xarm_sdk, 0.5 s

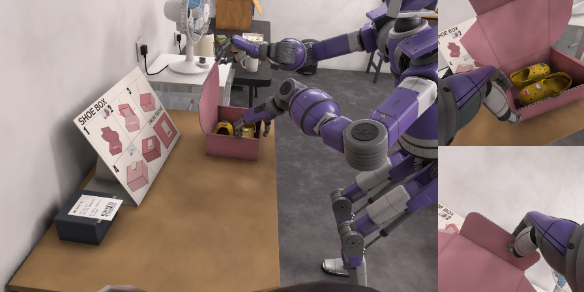R 652 -25 1090, 79 -2 -61, 61 -1 79, 0, tips 14 40 123, 17 52 125, 1 51 126, -13 52 123. L 517 93 885, 1 -26 -97, -100 1 -1, 68, tips 15 -6 124, 21 -88 125, 4 -89 125, -12 -89 122. Base. Camera 538 1112 1472, 8 -84 -54, -99 -11 3
right.set_servo_cartesian([652.3, -25.0, 1089.6, 127.4, 0.1, 88.6])
right.set_gripper_position(0)
right.move_thumb(13.6, 39.7, 123.3)
right.move_index(16.8, 51.8, 124.6)
right.move_middle(1.3, 51.2, 125.8)
right.move_ring(-13.2, 51.9, 122.6)
left.set_servo_cartesian([516.5, 93.4, 885.0, -179.5, -14.8, -90.5])
left.set_gripper_position(600)
left.move_thumb(14.9, -5.7, 124.2)
left.move_index(21.0, -88.3, 125.5)
left.move_middle(4.2, -88.6, 124.8)
left.move_ring(-12.1, -89.5, 121.5)
base.move(0.0, 0.0, 0.0)

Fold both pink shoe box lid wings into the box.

right.set_servo_cartesian([663.4, -26.2, 1045.0, 106.4, 0.1, 87.8])
right.move_thumb(19.3, 68.8, 108.7)
right.move_index(19.6, 35.8, 117.0)
right.move_middle(5.2, 40.4, 119.9)
right.move_ring(-11.7, 43.0, 118.1)
left.set_servo_cartesian([516.9, 93.5, 882.3, -180.1, -14.9, -90.2])
left.set_gripper_position(599)
left.move_thumb(14.8, -5.3, 124.6)
left.move_index(20.9, -88.2, 125.5)
left.move_middle(3.9, -88.5, 125.4)
left.move_ring(-13.1, -87.5, 121.5)
base.move(0.0, 0.2, 0.0)
